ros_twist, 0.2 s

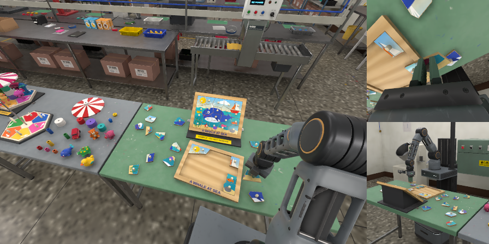R 425 7 85, 0 -1 -100, -34 -94 1, 11. Base. Camera 13 197 776, 63 26 -74, 38 -92 0

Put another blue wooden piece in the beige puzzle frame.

twist: {linear: {x: -0.110, y: 0.209, z: -0.002}, angular: {x: 0.02, y: 0.00, z: -0.23}}
gripper: {position: 0.000}
cmd_vel: {linear: {x: 0.000, y: 0.000}, angular: {z: 0.00}}
